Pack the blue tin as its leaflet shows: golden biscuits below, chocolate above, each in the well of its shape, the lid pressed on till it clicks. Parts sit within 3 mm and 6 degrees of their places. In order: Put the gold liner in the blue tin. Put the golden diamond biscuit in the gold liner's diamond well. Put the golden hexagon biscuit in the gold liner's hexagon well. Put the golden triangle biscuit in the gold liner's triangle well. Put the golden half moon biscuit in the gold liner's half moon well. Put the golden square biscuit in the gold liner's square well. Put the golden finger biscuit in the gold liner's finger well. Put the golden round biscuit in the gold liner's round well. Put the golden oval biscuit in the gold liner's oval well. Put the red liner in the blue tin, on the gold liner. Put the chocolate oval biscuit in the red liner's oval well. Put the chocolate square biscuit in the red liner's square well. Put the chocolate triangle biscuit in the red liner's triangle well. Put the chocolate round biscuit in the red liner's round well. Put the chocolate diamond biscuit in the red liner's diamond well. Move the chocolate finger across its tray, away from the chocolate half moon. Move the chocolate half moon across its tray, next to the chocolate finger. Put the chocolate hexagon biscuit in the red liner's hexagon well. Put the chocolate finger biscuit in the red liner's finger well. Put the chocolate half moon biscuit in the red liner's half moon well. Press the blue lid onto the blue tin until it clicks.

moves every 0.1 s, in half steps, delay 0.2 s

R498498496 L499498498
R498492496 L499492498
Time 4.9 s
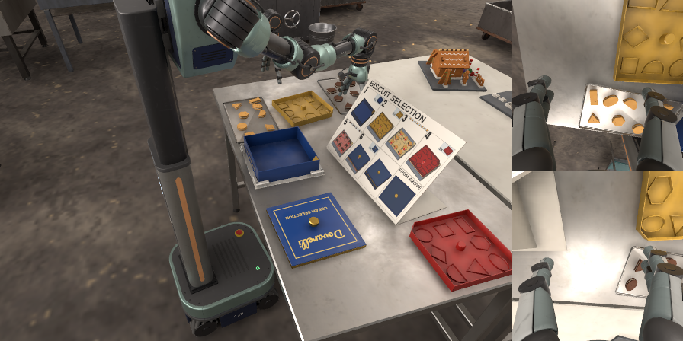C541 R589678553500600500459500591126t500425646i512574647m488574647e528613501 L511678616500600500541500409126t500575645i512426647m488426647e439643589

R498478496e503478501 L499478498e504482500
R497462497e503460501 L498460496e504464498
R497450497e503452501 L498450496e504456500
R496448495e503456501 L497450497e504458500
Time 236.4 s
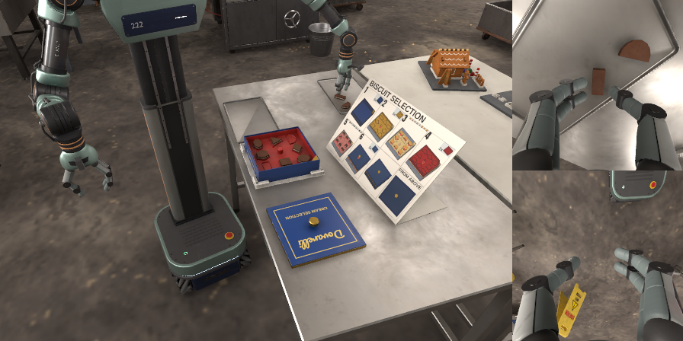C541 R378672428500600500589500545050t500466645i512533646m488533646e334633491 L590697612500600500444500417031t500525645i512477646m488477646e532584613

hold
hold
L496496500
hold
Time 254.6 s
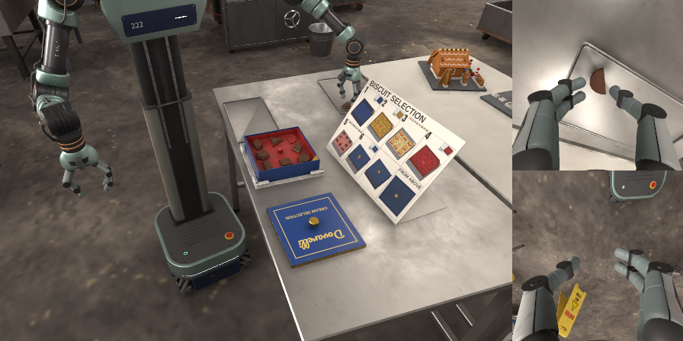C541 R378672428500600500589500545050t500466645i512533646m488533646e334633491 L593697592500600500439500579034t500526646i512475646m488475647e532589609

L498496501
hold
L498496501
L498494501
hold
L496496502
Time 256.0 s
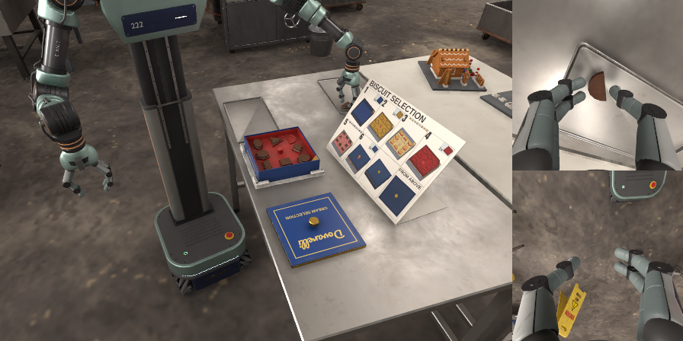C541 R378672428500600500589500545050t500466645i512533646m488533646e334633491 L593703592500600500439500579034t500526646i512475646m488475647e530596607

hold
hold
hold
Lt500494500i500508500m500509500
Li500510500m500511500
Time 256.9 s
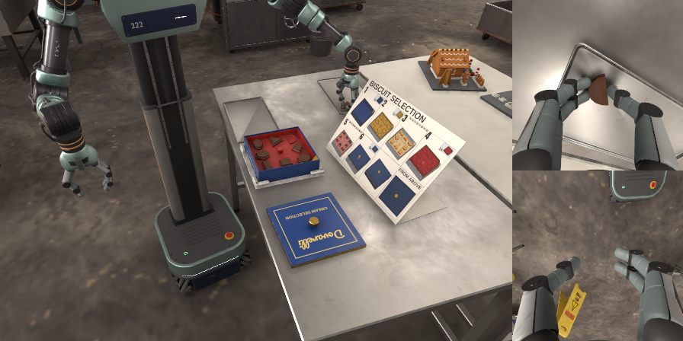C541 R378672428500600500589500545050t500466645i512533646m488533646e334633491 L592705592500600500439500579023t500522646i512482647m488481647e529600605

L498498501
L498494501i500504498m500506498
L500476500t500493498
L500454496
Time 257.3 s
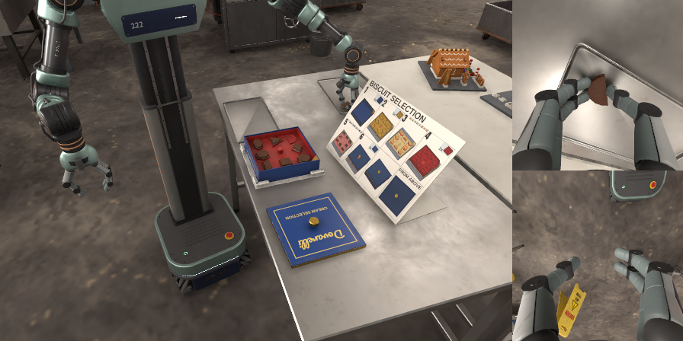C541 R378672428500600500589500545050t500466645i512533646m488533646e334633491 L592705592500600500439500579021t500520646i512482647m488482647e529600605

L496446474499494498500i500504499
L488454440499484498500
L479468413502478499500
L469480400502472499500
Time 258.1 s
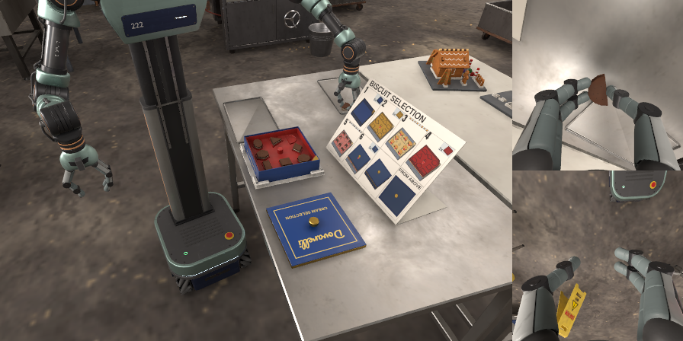C541 R378672427500600500589500545050t500466645i512533646m488533646e334633491 L585693566502600501422501563021t500520646i512483646m488482647e535586607

L419470434501468497500
L411470437499468498500
L409474442499468498500
L404478445499468498500
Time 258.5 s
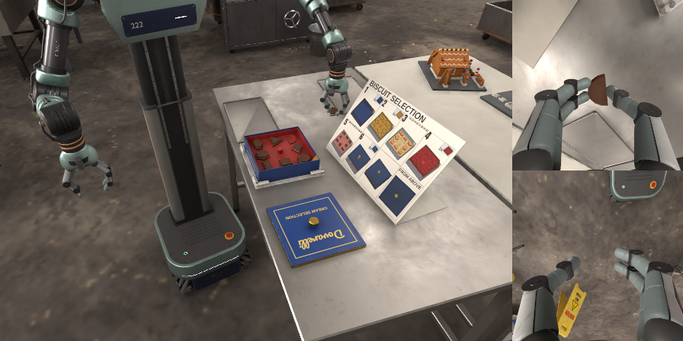C541 R378672428500600500589500545050t500466645i512533646m488533646e334633491 L568687550504600502409503542021t500520646i512483646m488482647e536583607

L402484447499468498500
L402492447499468498500
L405498442498468496500
L410500440498468496500
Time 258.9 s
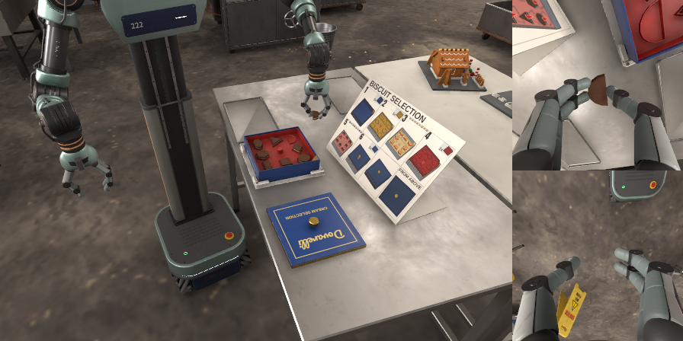C541 R378672428500600500589500545050t500466645i512533646m488533646e334633491 L548684538505600503402505520021t500520646i512483646m488482647e532591608

L421504444501472497500
L436516449501476497500
L452526462499482498500
L475534482
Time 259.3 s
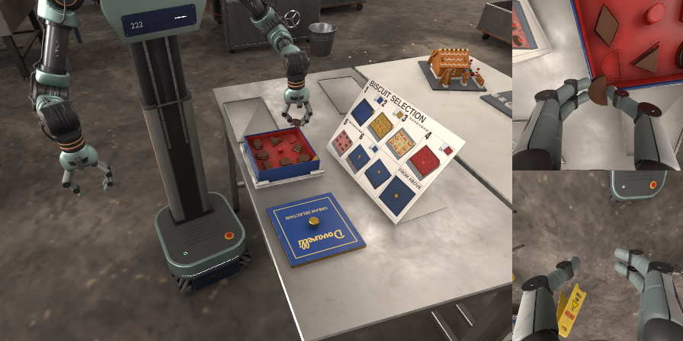C541 R378672428500600500589500545050t500466645i512533646m488533646e334633491 L530684525507600504400507497021t500520646i512483646m488482647e510621602

L493528499
L499514503
hold
L501500502
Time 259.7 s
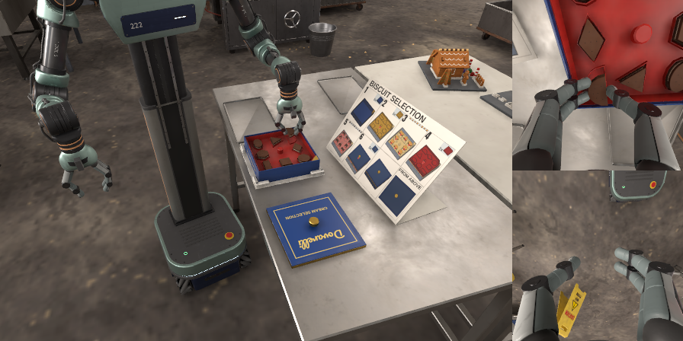C541 R378672427500600500589500545050t500466645i512533646m488533646e334633491 L525691521507600504401508492021t500520646i512483646m488482647e496632594

hold
L500504500504500498500
L504514498510500498500
L504520498512500497500
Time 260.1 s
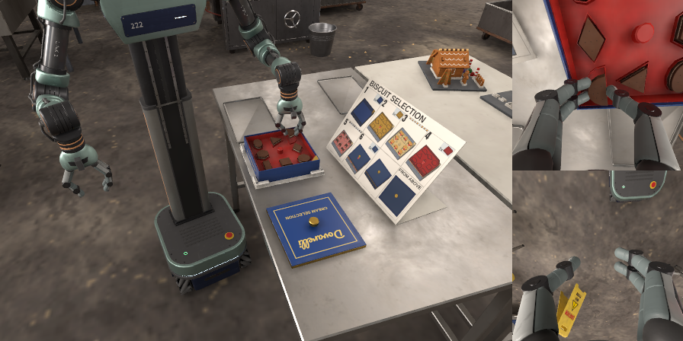C541 R378672427500600500589500545050t500466645i512533646m488533646e334633491 L526691521508600504401508492021t500520646i512483646m488482647e496632594

L501520497508500499500
L498514501
L499508503
Lt500496499i500502500m500503500
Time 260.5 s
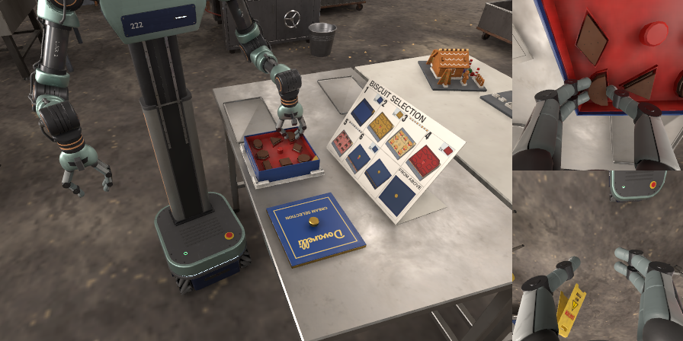C541 R378672427500600500589500545050t500466645i512533646m488533646e334633491 L526695521509599511401509492021t500520646i512483646m488482647e492636588

Lt500499500i500501500m500501500
Lt500501500i500499500m500499500
Lt500503500i500497500m500497500
Lt500504500i500496500m500496500
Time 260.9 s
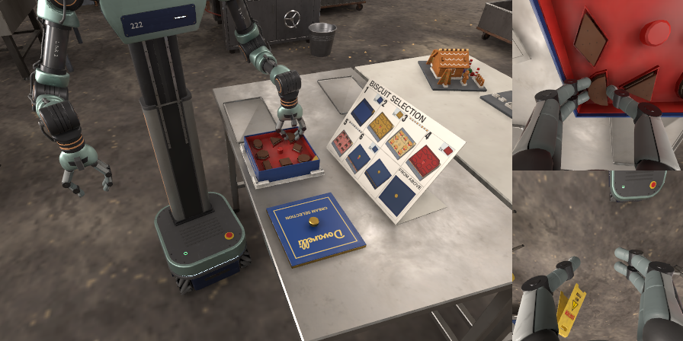C541 R378672428500600500589500545050t500466645i512533646m488533646e334633491 L526696521509599511401510492022t500521646i512482647m488481647e491636588

Lm500496500
Lm500495500
L501500502m500495500
L501498502t500502499i500497500m500492500
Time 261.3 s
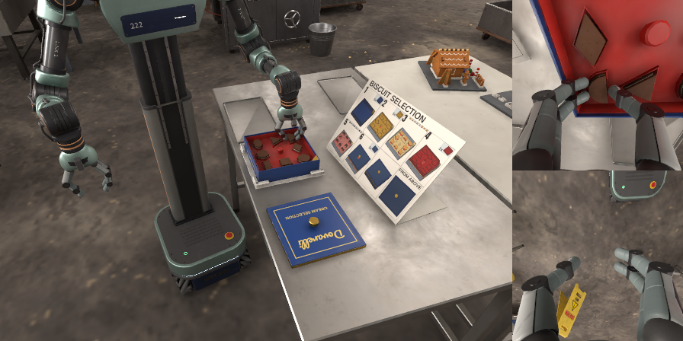C541 R378672427500600500589500545050t500466645i512533646m488533646e334633491 L526696521509599511401510492028t500525646i512479647m488480647e491636588

L499496503i500497500m500492500
L499484503500500500500i500497500m500493501
L499464503m500494501
L499448492m500499500
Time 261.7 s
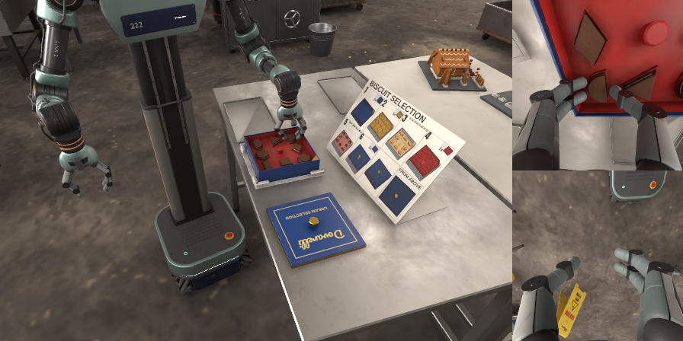C541 R378672427500600500589500545050t500466645i512533646m488533646e334633491 L526695521509599511401510492034t500527646i512476647m488475646e491636588

L497446471t500499500m500502500
L497454451m500503500
L496476439
L496490437
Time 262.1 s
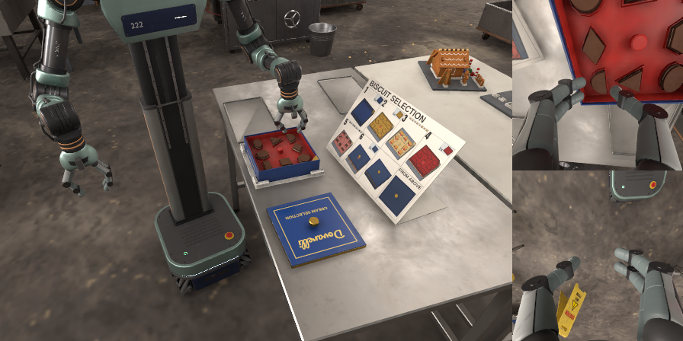C541 R378672428500600500589500545050t500466645i512533646m488533646e334633491 L526685517509599511401510492036t500527645i512475647m488473647e493636586

L495496452
L497498473
L499498492
hold
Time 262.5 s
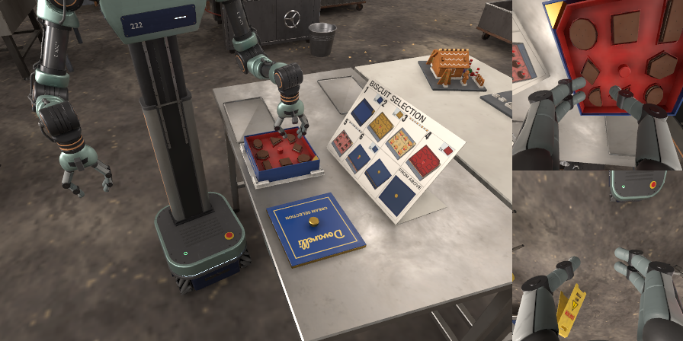C541 R378672427500600500589500545050t500466645i512533646m488533646e334633491 L525683505509599511401510492034t500526645i512475647m488474647e489640571

hold
hold
L500500500
L498500501t500503500i500497500m500497500
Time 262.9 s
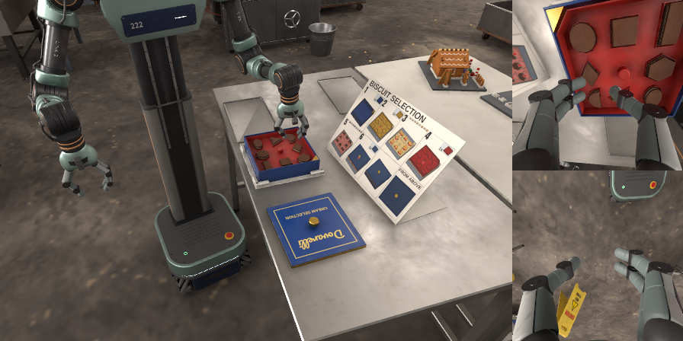C541 R378672428500600500589500545050t500466645i512533646m488533646e334633491 L525683504509599511401510492034t500526645i512475647m488474647e488640569

L486498514496496502500t500504500i500496500
L471498529493490505500i500497500
L457500544490486506500
L446502553488482507500
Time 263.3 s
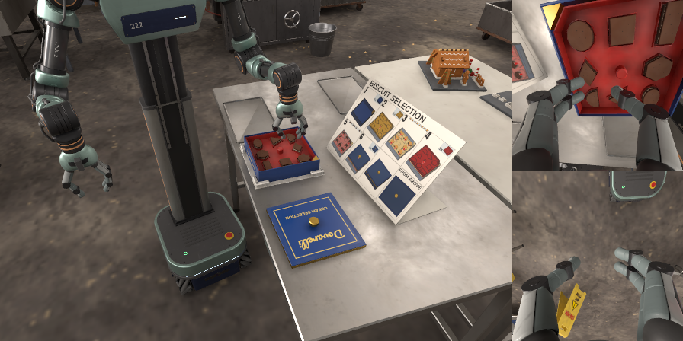C541 R378672427500600500589500545050t500466645i512533646m488533646e334633491 L523683506508599510401509490039t500529645i512472647m488472647e488640571

L447508550488482507500
L457514542490486508500
L472520527494490507500
L488522512
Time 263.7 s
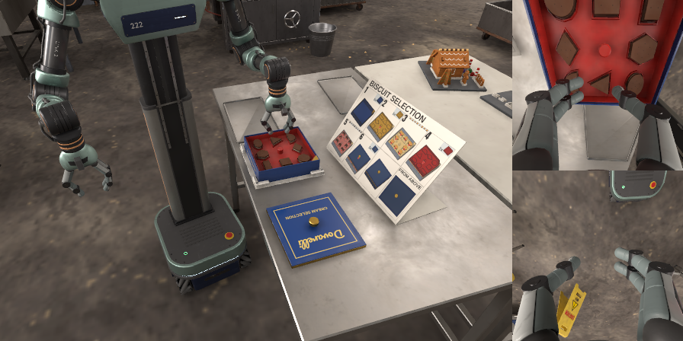C541 R378672428500600500589500545050t500466645i512533646m488533646e334633491 L512685516502600502403502477041t500530645i512472647m488472647e485638587

L497514503
hold
L499500503
hold
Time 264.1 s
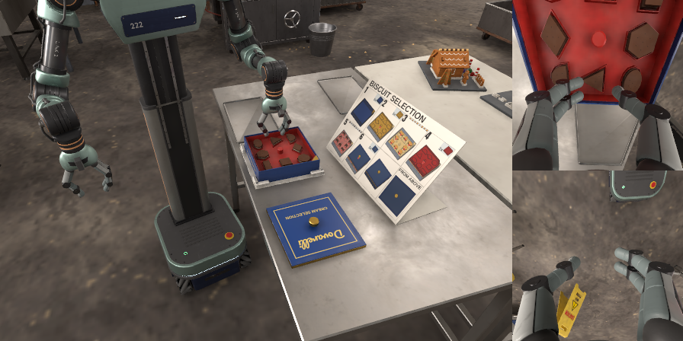C541 R378672427500600500589500545050t500466645i512533646m488533646e334633491 L510688518500600500403500474041t500530645i512472647m488472647e483637592

hold
hold
hold
L503500501
hold
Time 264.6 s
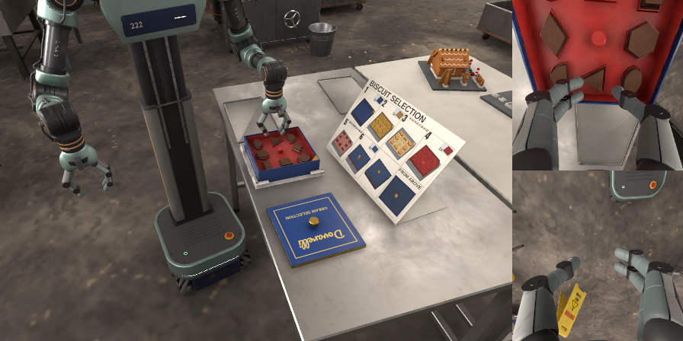C541 R378672428500600500589500545050t500466645i512533646m488533646e334633491 L510688518500600500403500474041t500530645i512472647m488472647e483637592

hold
hold
L498492501
L498484501
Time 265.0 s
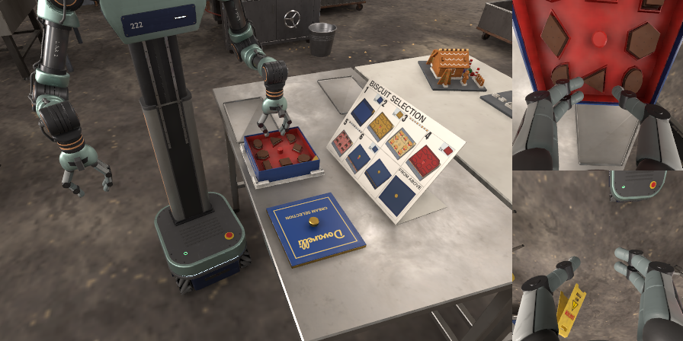C541 R378672427500600500589500545050t500466645i512533646m488533646e334633491 L510689518500600500403500474041t500530645i512472647m488472647e483637592

L499480503
L499482503
L499490503
L501496502
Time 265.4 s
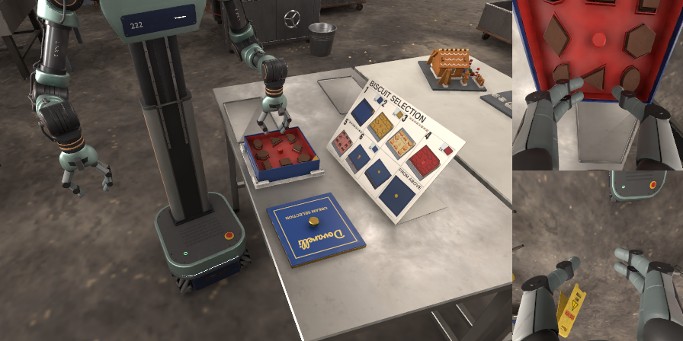C541 R378672427500600500589500545050t500466645i512533646m488533646e334633491 L510686518500600500403500474041t500530645i512472647m488472647e484636592

hold
hold
B501500499
B509500491
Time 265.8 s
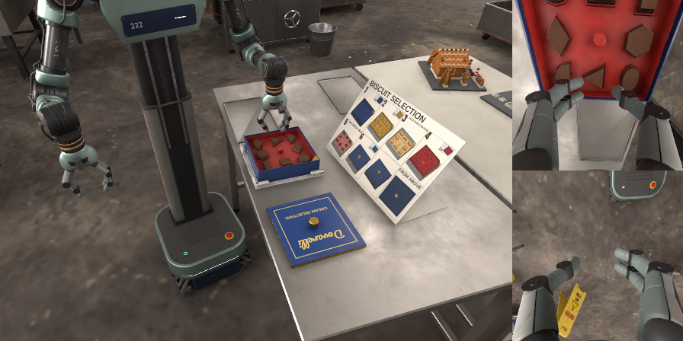C541 R378672427500600500589500545050t500466645i512533646m488533646e334633491 L510685518500600500403500474041t500530645i512472647m488472647e485636592

B524499478
B539498465
B546497458
B546497458
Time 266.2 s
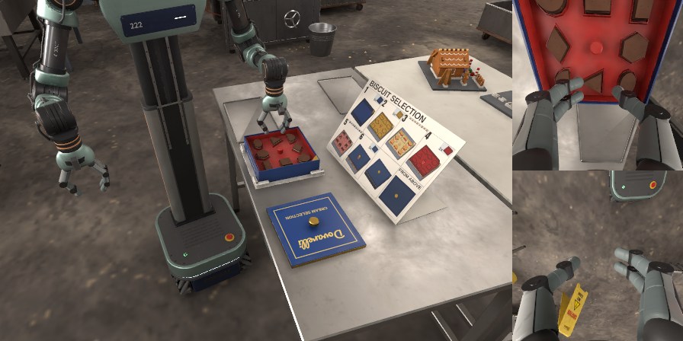C541 R375671426500600499591500542050t500466645i512533646m488533646e334633489 L510684513500600500403500477041t500530645i512472647m488472647e488636586

B537497466
B520499481
hold
hold
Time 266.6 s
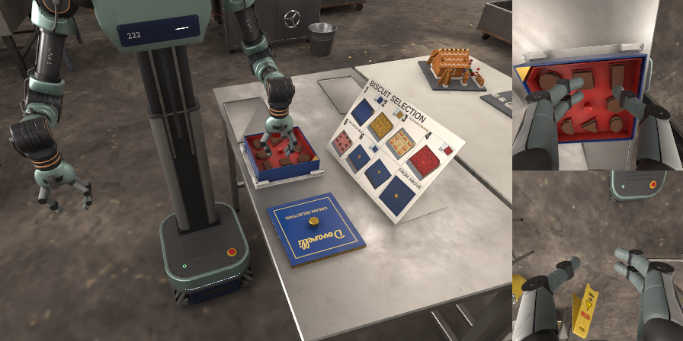C541 R369673410500600501595500531050t500466645i512533646m488533646e334633481 L512686480500600501401500489041t500530645i512472647m488472647e498636559

hold
hold
L505502485500500500500
L502502488
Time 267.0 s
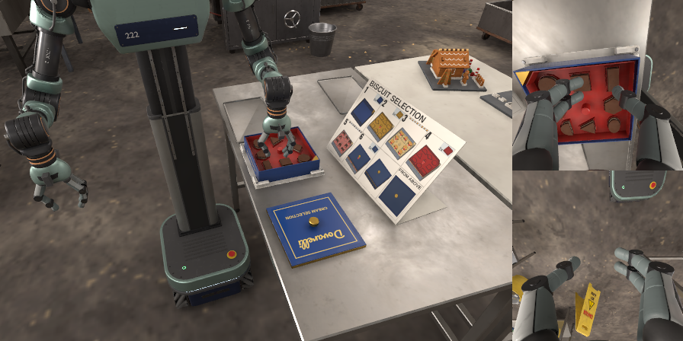C541 R366671413500600499595500530050t500466645i512533646m488533646e333633481 L511684482500600500401500490041t500530645i512472647m488472647e499636558

hold
hold
hold
hold
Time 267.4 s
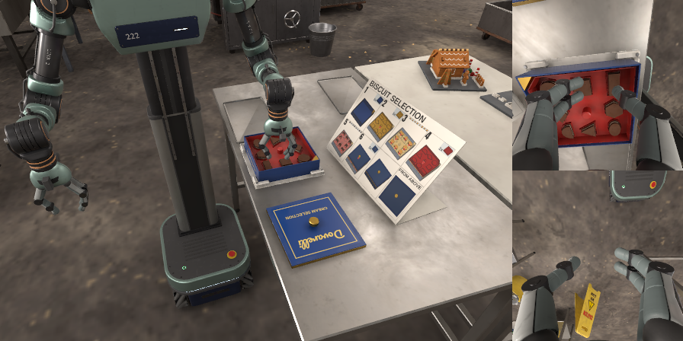C541 R367672410500600501595500530050t500466645i512533646m488533646e334633480 L512685479500600500401500490041t500530645i512472647m488472647e498636557

L510496476500508500500
L522492448500516500500i500499500
L530492425500524500500
L537496411500530500500
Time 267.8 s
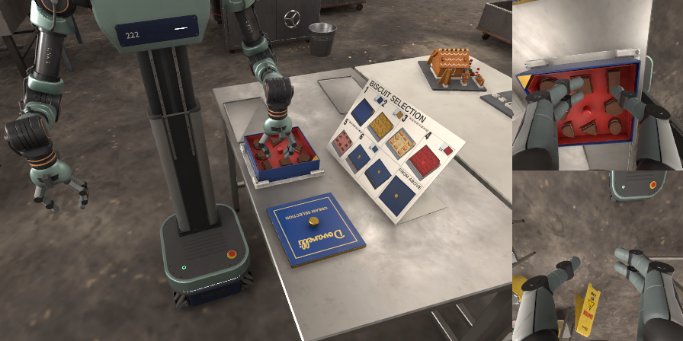C541 R367672412500600500595500530050t500466645i512533646m488533646e334633481 L512684478500600500400500492041t500530645i512472647m488472647e499637555

L540498403500534500500
L537502407500532500500
L538510404497532499500
L538518404497532499500
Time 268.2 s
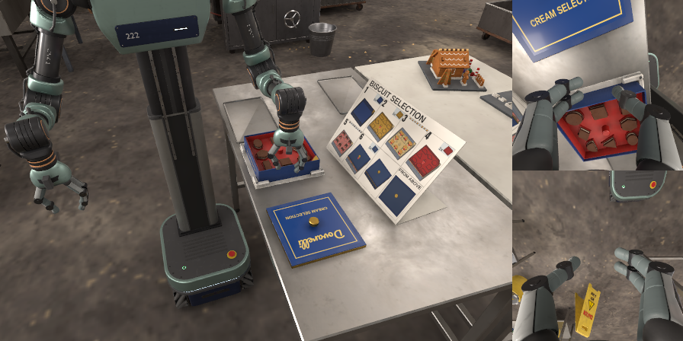C541 R367672411500600500595500530050t500466645i512533646m488533646e334633481 L520684459500600500401500513042t500530645i512471647m488472647e500639535

L538522409499532498500
L538524409499532498500
L534522415497530499500
L529518429497524499500
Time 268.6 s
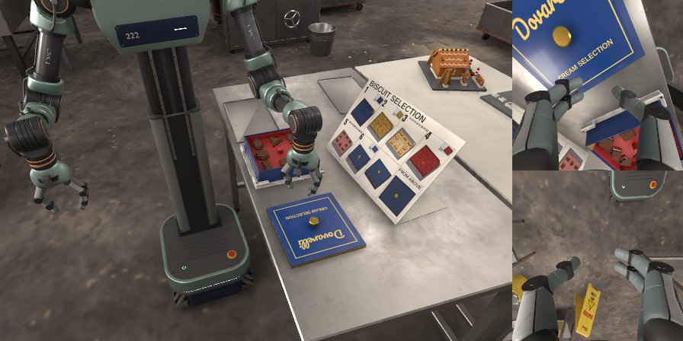C541 R367672411500600500595500530050t500466645i512533646m488533646e333633481 L528688438500600501407499537042t500530645i512471647m488472647e502636513

L522512450497518499500
L514508466497512499500
L507504484497506499500
hold
